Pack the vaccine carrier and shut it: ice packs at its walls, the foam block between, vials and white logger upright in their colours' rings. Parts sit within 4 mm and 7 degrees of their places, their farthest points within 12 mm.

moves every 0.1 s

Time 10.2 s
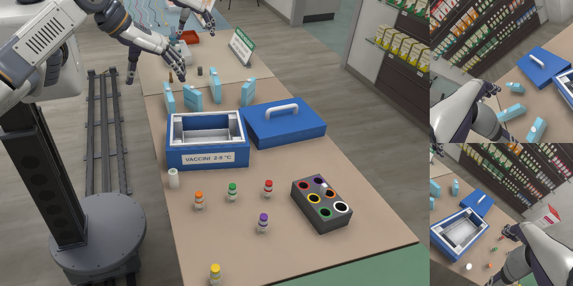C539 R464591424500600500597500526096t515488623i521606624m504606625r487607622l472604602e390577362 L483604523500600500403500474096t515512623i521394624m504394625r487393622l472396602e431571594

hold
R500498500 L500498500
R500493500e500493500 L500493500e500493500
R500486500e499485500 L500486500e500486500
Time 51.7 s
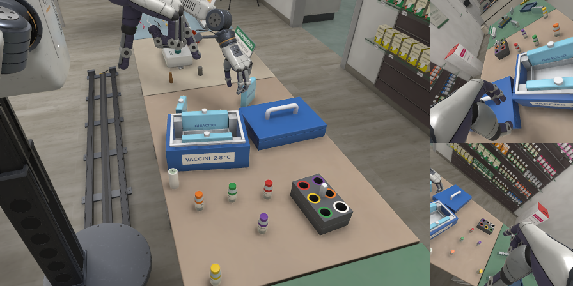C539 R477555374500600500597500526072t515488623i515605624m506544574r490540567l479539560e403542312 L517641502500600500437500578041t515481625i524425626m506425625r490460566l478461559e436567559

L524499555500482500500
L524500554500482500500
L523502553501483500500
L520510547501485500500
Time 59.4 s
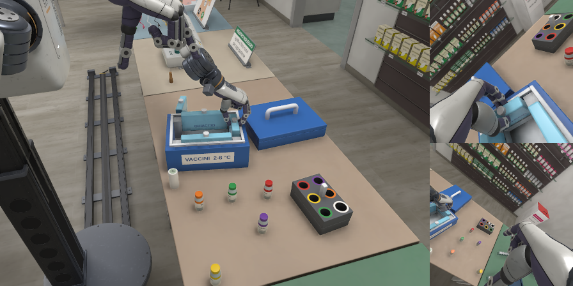C539 R477555374500600500597500526072t515488623i515605624m506544574r490540567l479539560e403543312 L514652463501600500400501492019t515471624i523437625m506436625r490458556l478459551e453566527

L500499500t500502500i500498500m500498500
L501498500t500503500i500495500m500496500
L501491500t500509500i500489500m500489500r500501502l500501501
L500484501i500490500r500503503l501503503
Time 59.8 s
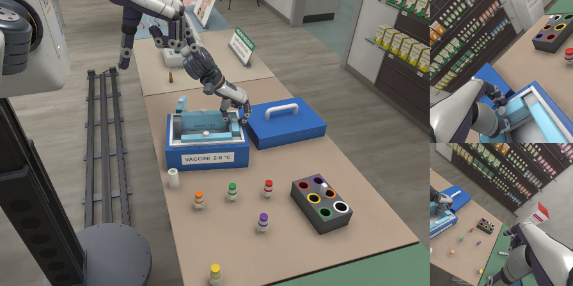C539 R477556374500600500597500526072t515488623i515605624m506544574r490540567l479539560e403543312 L514650463500600500400500492030t515476625i523431626m507431625r490458556l478459551e453565528

L495477504i500494500m500494500r500501506l501502505
L488474509500501500500t500502500r500501504e496478516
Re500500500 L477482519500503500500r500500503l500500502
L467492527500504500500r500500502l500500502
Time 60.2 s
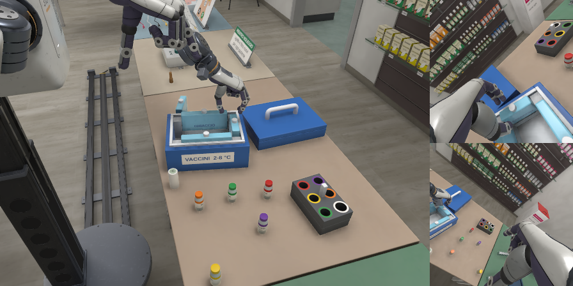C539 R477555374500600500597500526072t515488623i515605624m506544574r490540567l479539560e403542312 L510641467501600500400501494041t515481625i523425626m507425625r490460562l479461556e451558535

L459499534500505501500r500500502
L456499536500506501500r500500502l500500502e476490544
L454501538500506501500r500500502e472491544
L454500537500506500500r500500502l500500502e468492544
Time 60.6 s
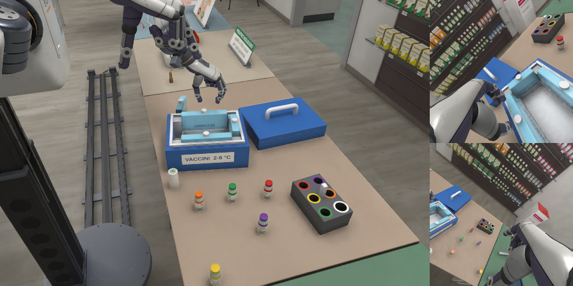C539 R477555375500600500597500526072t515488623i515605624m506544574r490540567l479539560e403542312 L492641482501600499400501502041t515482625i523425626m507425625r490460564l478461558e442555553

L454501537501506501500
L456502536501506501500
L462511530500505501500
L471519524500504501500
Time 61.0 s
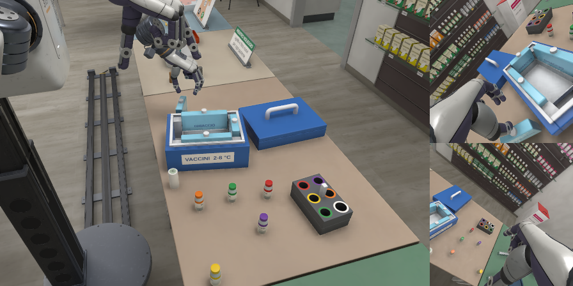C539 R477555374500600500597500526072t515488623i515605624m506544574r490540567l479539560e403542312 L474642497501600500400501510041t515482625i523425626m507425625r490460566l478461560e426555570

L482522514e479522516
L492518506
L498511502500500500500
hold
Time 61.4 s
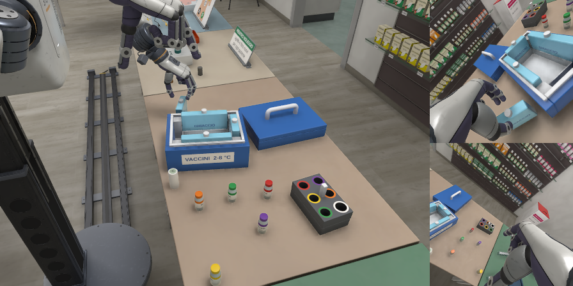C539 R477556375500600500597500526072t515488623i515605624m506544574r490540567l479539560e403542312 L468649501500600500401500512041t515482625i523425626m507425625r490460566l478461560e421562574

hold
hold
L500501500t500498500i500502500m500501500
L500507500t500494500i500506500m500505500
L500514500
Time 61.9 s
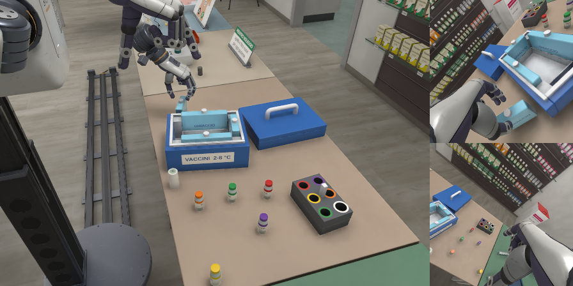C539 R477555374500600500597500526072t515488623i515605624m506544574r490540567l479539560e403542312 L469651501500600500401500512037t515479625i523428626m507427625r490460566l478461560e421563574

L500517500t500495500i500506500m500505500
L500515500t500495500i500506500m500505500
L500510500t500495500i500506500m500505500
Lt500495500i500506500m500505500
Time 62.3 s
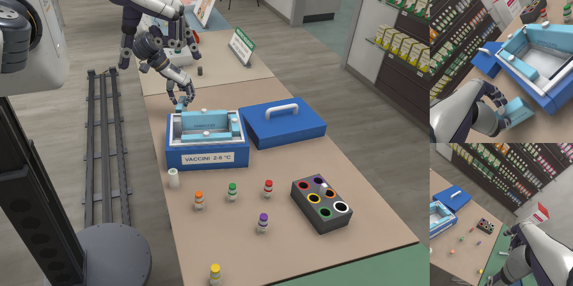C539 R477555374500600500597500526072t515488623i515605624m506544574r490540567l479539560e403542312 L469657501500600500401500512024t515473625i523435626m507434625r490460566l478461560e421567573

Lt500497500i500501500m500505500
Lt500500499m500505500
Lt501493498i500505499m500502499
Lt501485496i499509498m499505498r500500498l501499498
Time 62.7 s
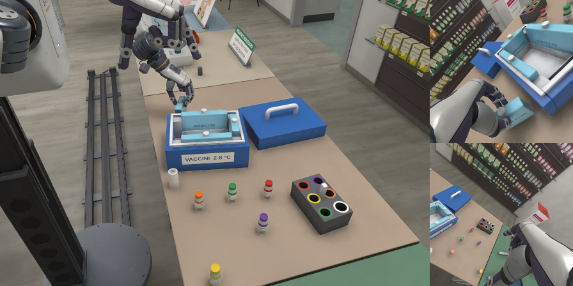C539 R477556374500600500597500526072t515488623i515605624m506544574r490540567l479539560e403542312 L469657501500600500401500512021t515473625i524437626m507437626r490460566l478461560e421567573

Lt502477493i499511496m499508496r500500497
Lt502476493i498512496m499510496l501499497
L500499500r500500497
L500493500r500500497l500500498
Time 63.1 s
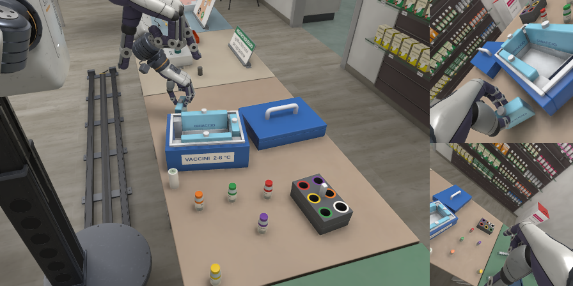C539 R477555374500600500597500526072t515488623i515605624m506544574r490540567l479539560e403542312 L469657501500600500401500512019t514471624i524437626m506437625r490460562l479460557e421567573

L500484500r500500497l500500498e501487501
L500470500e499476504
L500456500t503478492m500510495r500500497l500499498e495469506
L501447497e494464505
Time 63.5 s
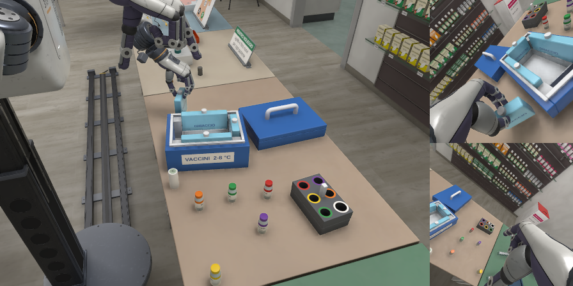C539 R477556374500600500597500526072t515488623i515605624m506544574r490540567l479539560e404543312 L469645501500600500401500512019t514471624i524437626m506437625r490460559l479460554e420559575

L500446493i498513496r500499498l500499498e496465502
L500452480500497500500e511471490
L501462465500495500500e529478475
L502475449501494500500r499499499l500499498e547487458
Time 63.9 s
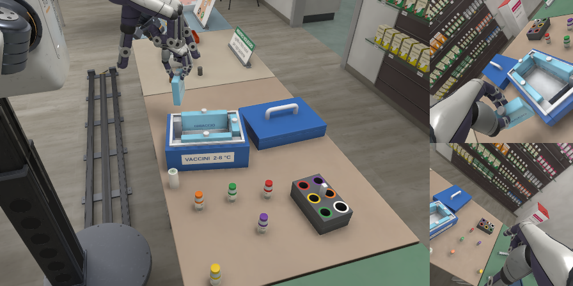C539 R477555375500600500597500526072t515488623i515605624m506544574r490540567l479539560e404543312 L468625493500600500400500508019t514471624i524437626m506437625r491459557l478459552e424546571

L502489439501493500500e555498446
L501502437500492501500e553509439
L501509441500492500500t504478493r500499499e545516439
L500512455500494500500e531517451
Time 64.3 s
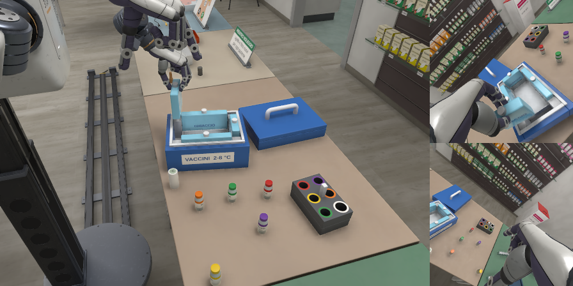C539 R477556374500600500597500526072t515488623i515605624m506544574r490540567l479539560e404543312 L469624468500600501400500497019t514471624i524437626m506437625r490458556l478458551e445549547

Re498498500 L499512471499496500500e518513466
L500508486
L500503496
L499501500500500500500
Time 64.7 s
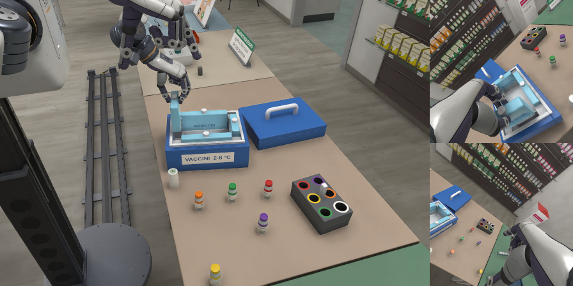C539 R477556374500600500597500526072t515488623i515605624m506544574r490540567l479539560e403542312 L469628460500600500400500493019t515471624i524437626m506437625r490458556l478458551e450552538

hold
hold
L501502500499500500500
L501505501497499500500
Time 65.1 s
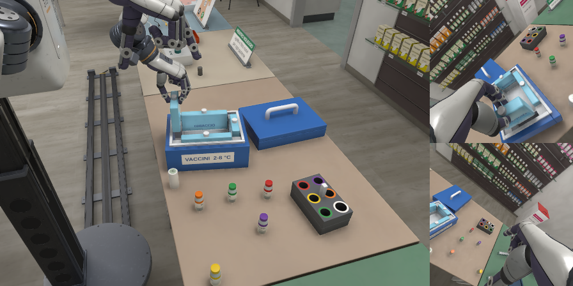C539 R477556374500600500597500526072t515488623i515605624m506544574r490540567l479539560e403542312 L469628460500600500400500493019t515471624i524437626m506437625r490458556l478458551e450553538

L500510501
L500515501
L500523500
L499529500e501519497
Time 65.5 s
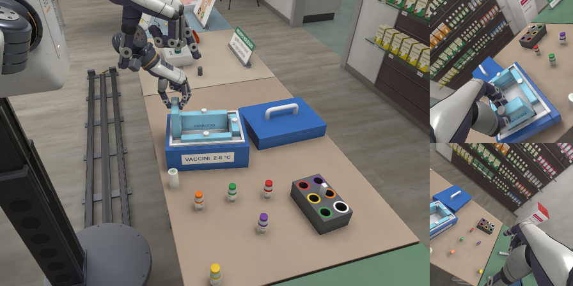C539 R477555375500600500597500526072t515488623i515605624m506544574r490540567l479539560e403542312 L469634460500600498400500492019t515471624i524437626m506437625r490458556l478458551e450558538

L499532500e500523497
L499531500e496533501
L500527500500500499500e495532502
L500522501e494527503
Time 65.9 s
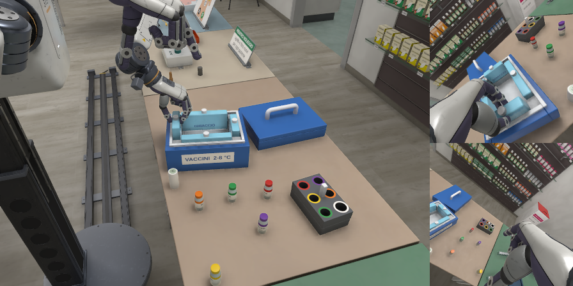C539 R477555374500600500597500526072t515488623i515605624m506544574r490540567l479539560e403542312 L469647460500600498400500492019t515471624i524437626m506437625r490458556l478458551e449570538

L500515500e494522503
L500509500e494518504
hold
hold
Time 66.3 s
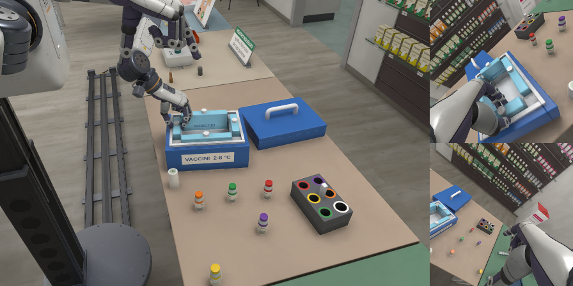C539 R477556374500600500597500526072t515488623i515605624m506544574r490540567l479539560e403542312 L469652460501600497400500492019t515471624i524437626m506437625r490458556l478458551e447577539

hold
Rt500501501i500498501 Lt502479493m499509496r500499500
Rt500512502i500483502 Lt501490497i499506498m500504498
Rt500512501 L500499500t500501500i500499500m501500500r500501500
Rt500513501i500488500 L500498500t500502500i500497500m500498500r500501500
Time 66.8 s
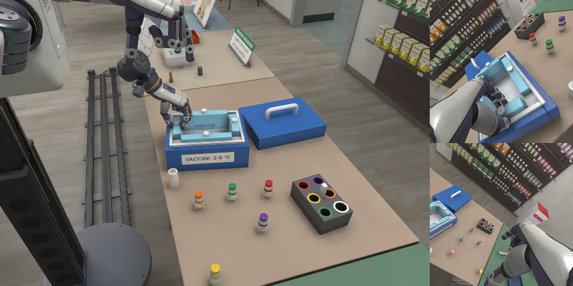C539 R477555374500600500597500526057t515496624i515591626m506544574r490540567l479539560e403542312 L469651460501600497400500493021t515472624i524437626m507436625r490457556l478458551e447577539

Ri500491499 L500496500t500504500i500496500m500496500
Ri500489500 L500489500t500510500i500487500m499488500r500501502l500502502
Rt500503498i500488500 L500481502t500514500i500484500m500484500r500501503l500501503
Rt500507499i500488500 L501468510i500488499m500489500r500501507l501502506e498478515
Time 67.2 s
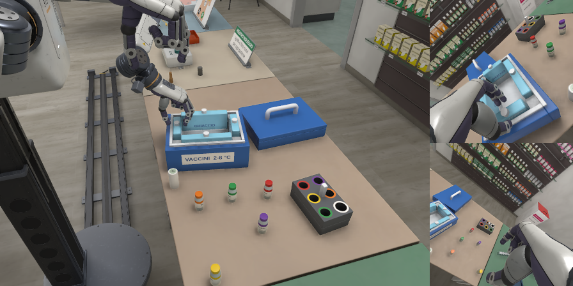C539 R477556374500600500597500526041t515505625i515578626m506544574r490540567l479539560e403542312 L469647461501600497400501492043t515482625i524424626m506424625r490459558l478459552e447574540

Rt500510500i500495500 L503458522t500505500i500495499r500501506l500500504e493467525
Rt500511500i500495500 L506463540l500500502e482465539
Rt500511500i500496500 L507476554501500501500r500500502l500500502
Rt500510500 L508488563r500500502
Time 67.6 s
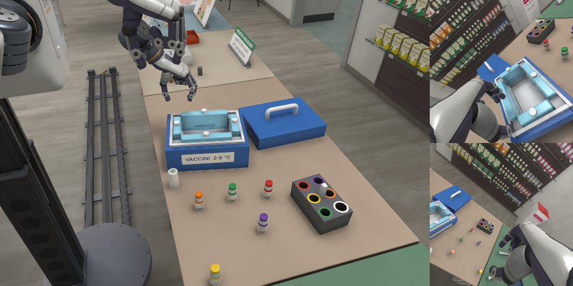C539 R477556374500600500597500526025t515517625i515570626m506544574r490540567l479539560e403543312 L471633476500600498400500492052t515487625i524419625m506420625r490460564l478460557e440562555

Rt500503499i500493499r500500499l500500499 L509496564i500501500r500500502e454487550
Rt501514496i502483495m500500498r500500497l500500498 L509500564l500500501e451488545
Rt500504499i500496499m500500501r500500499l500501500 L509500564501500500500e450488539
Rt500513498i501492498m500500498r500500498l500501499 L508500563e451489532
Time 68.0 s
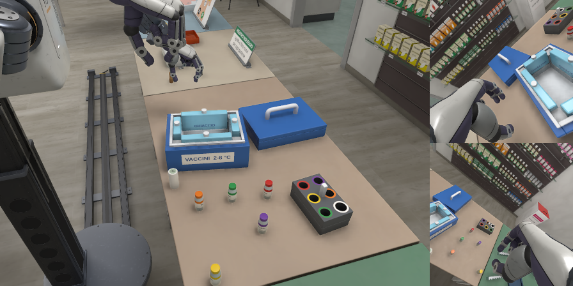C539 R477555375500600500597500526007t516529622i516558623m506544573r490540565l479539559e403542312 L475632503500600499400500493052t515487625i524420625m506420625r490460566l478460558e420556575

Rt499496502i498511503m500500501r500500501l500500501 L509500563501500500500l501501501
L509500563
Ri499509502 L508500557501500500500
Ri500503500 L506500542
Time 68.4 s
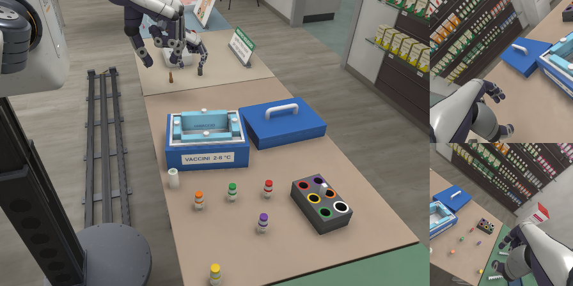C539 R477555375500600500597500526015t515526624i515568626m506544574r490540566l479539560e403542312 L479632528500600500400500493052t515487625i524420625m506420625r490460566l479461559e401554584

L504500528
L502500512
L501500504
hold
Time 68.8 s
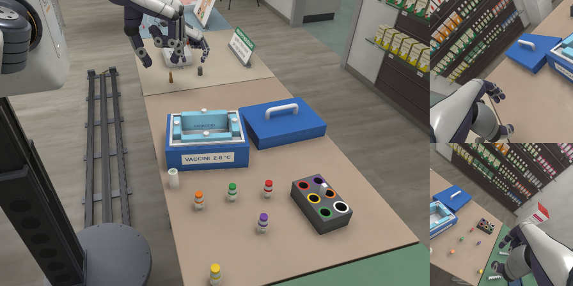C539 R477555374500600500597500526016t515525624i515569625m506544574r490540566l479539560e403542312 L480632536500600500400500493052t515487625i524420625m506420625r490460566l479461559e397554586

hold
hold
R500500501501500500500
R501500502502501501500
R502501504505503502500
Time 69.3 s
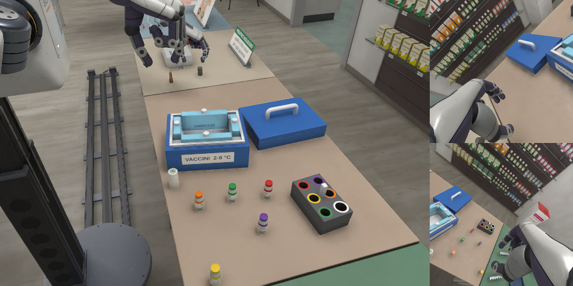C539 R477555375499600502597500525016t515525624i515569625m506544574r490540566l479539560e403542312 L480632536500600500400500493052t515487625i524420625m506420625r490460566l479461559e397554586

R503501507507504503500
R503501509510505504500
R504501512513506505500
R506500514515508507500
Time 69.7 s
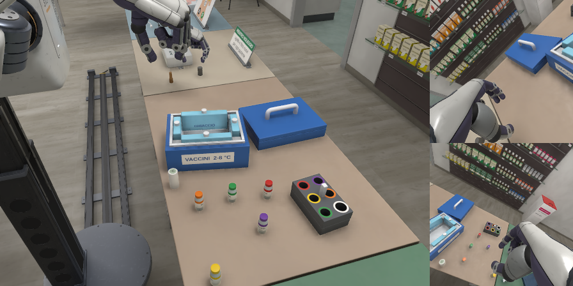C539 R479556380494598518598503517016t515525624i515569625m506544574r490540566l479539560e405543312 L480632536500600500400500493052t515487625i524420625m506420625r490460566l479461559e397554586

R507500516517509508500
R508500517520511510500e505499501
R509499518522513512500e505498501 Le501497499
R510497519524515514500e507500501
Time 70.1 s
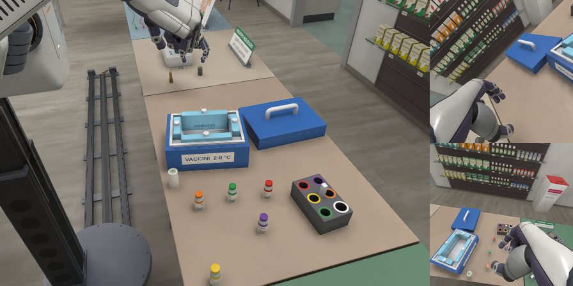C539 R482555389485586548599516503016t515525624i515569625m506544574r490540566l479539560e408543312 L480632536500600500400500493052t515487625i524420625m506420625r490460566l479461559e397553586

R512496519525516516500e509501501
R515495518526518519500e510501501
R518494517528519521500e510502501
R521494516530520524500
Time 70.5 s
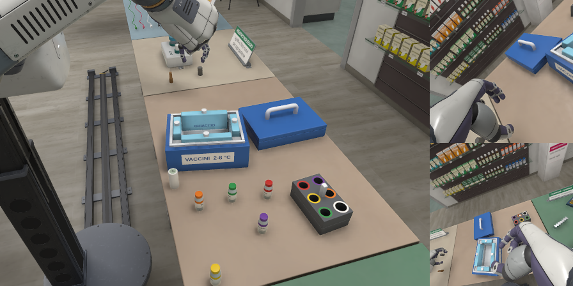C539 R488552397482555581589544490016t515525624i515569625m506544574r490540566l479539560e413544313 L480632536500600500400500493052t515487625i524420625m506420625r490460566l479461559e397553586

R523493514531522526500
R527493510531524529500
R530495507531524532500
R533497503533525535500
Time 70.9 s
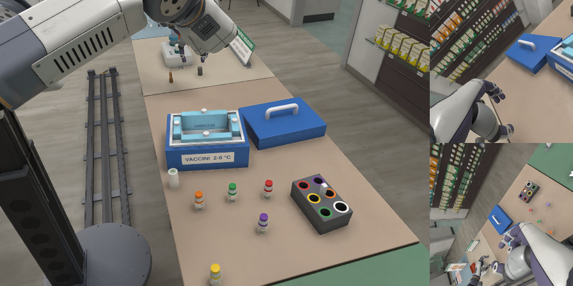C539 R501547402499508600557582494016t515525624i515569625m506544574r490540566l479539560e418547313 L480632536500600500400500493052t515487625i524420625m506420625r490460566l479461559e397553586

R537500499533526537500
R539505493534526540500
R540510489534525541500
R542515485535526543500
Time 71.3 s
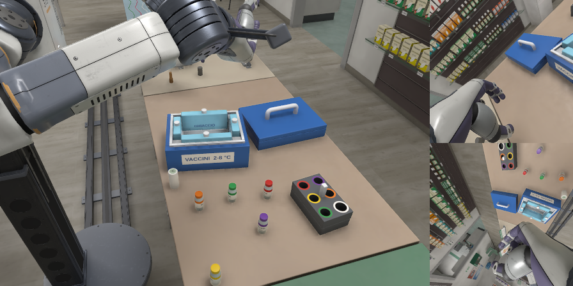C539 R519548398543472586507596528016t515525624i515569625m506544574r490540566l479539560e423550314 L480632536500600500400500493052t515487625i524420625m506420625r490460566l479461559e397553586

R542520482536526544500
R542526478538526545500
R545530476542526545500
R554528475551528545500
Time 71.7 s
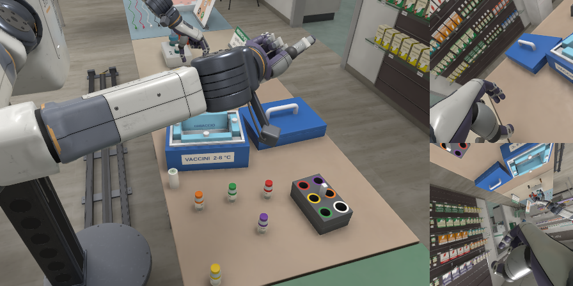C539 R539560387587477543475555580016t515525624i515569625m506544574r490540566l479539560e427556315 L480632536500600500400500493052t515487625i524420625m506420625r490460566l479461559e397553586

R560519478556527537500e527541513
R561510485554525526500e531549519
R555508491547522519500e532548524
R550511498543519518500e532545529
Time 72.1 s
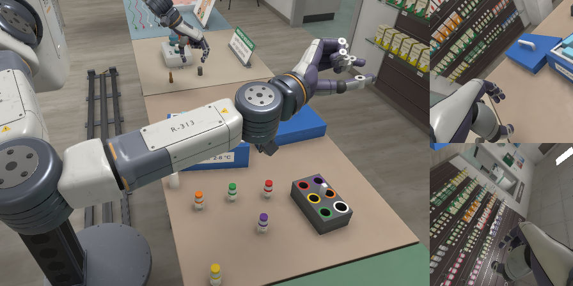C539 R564566379600499499500478597016t515525624i515569625m506544574r490540566l479539560e440574322 L480632536500600500400500493052t515487625i524420625m506420625r490460566l479461559e397553586

R544521504540516520500
R539531511538514523500
R533538520535511525500e527536539
R527544531533508527500
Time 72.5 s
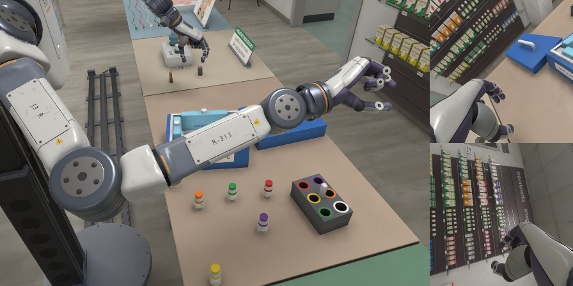C539 R580582384592537491533436570016t515525624i515569625m506544574r490540566l479539560e452589336 L480632536500600500400500493052t515487625i524420625m506420625r490460566l479461559e397553586

R520548541531505529500
R513550546528504531500e522523544
R506550543522503532500e519517540
R499546532513502531500e516507530
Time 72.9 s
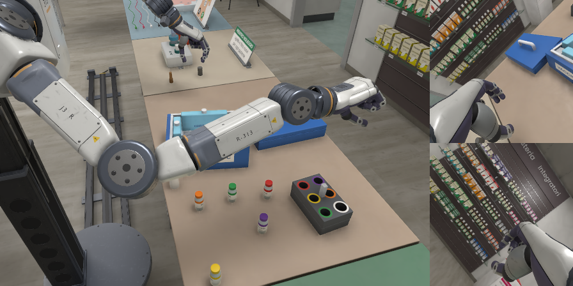C539 R584605403566574507565438543016t515525624i515569625m506544574r490540566l479539560e461598354 L480632536500600500400500493052t515487625i524420625m506420625r490460566l479461559e397553586

R495538516506503529500e513497517
R491532503501503526500
R489526494499503523500
R488521490497503521500
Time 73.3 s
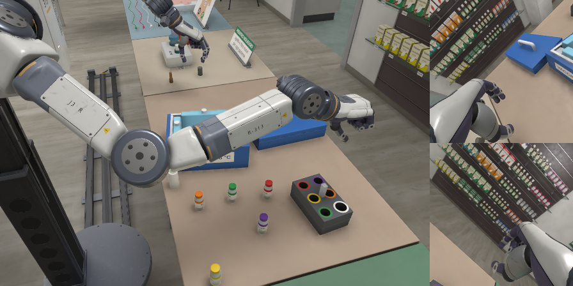C539 R578619404535593507585465538016t515525624i515569625m506544574r490540566l479539560e466596359 L480632536500600500400500493052t515487625i524420625m506420625r490460566l479461559e397553586

R488517490497502519500
R488514490497502517500e506488500
R488511490497502515500e505488499
R488509491498502513500e504491499
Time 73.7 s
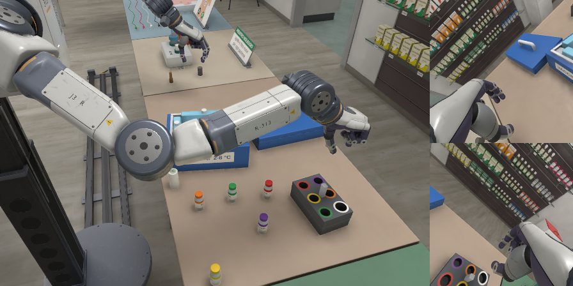C539 R572625400513599502592488537016t515525624i515569625m506544574r490540566l479539560e469592359 L480632536500600500400500493052t515487625i524420625m506420625r490460566l479461559e397553586

R490506493498501511500
R492505494498501509500
R494503496499501506500
R496502498500501504500
